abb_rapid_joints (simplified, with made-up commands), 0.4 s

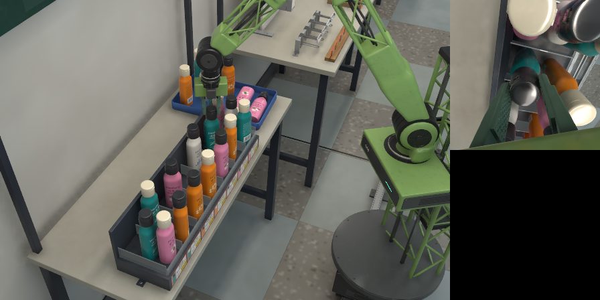R joints 13 30 109 0 41 83, 759 -166 229, 0 0 -100, -99 11 0, 39. Torso joints 610. Base. Camera 960 1293 1374, -13 -73 -67, -99 17 0
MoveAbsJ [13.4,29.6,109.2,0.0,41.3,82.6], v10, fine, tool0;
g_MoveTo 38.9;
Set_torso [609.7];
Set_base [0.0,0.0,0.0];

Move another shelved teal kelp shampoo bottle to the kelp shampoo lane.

MoveAbsJ [13.2,26.1,105.5,0.0,48.5,82.8], v200, fine, tool0;
g_MoveTo 30.4;
Set_base [0.0,-0.1,0.0];
